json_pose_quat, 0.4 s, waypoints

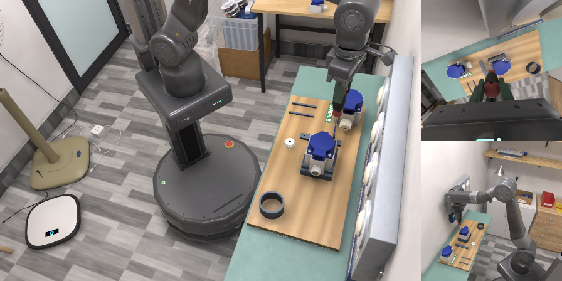R 562 216 1092, 0 0 -100, 38 -93 0, 31. Base. Camera 1000 -320 1750, -60 23 -77, 52 84 -15
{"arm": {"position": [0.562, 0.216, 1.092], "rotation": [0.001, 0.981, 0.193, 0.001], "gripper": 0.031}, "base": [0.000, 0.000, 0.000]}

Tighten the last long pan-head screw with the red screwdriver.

{"arm": {"position": [0.564, 0.217, 1.090], "rotation": [-0.002, 0.970, -0.241, -0.002], "gripper": 0.000}}
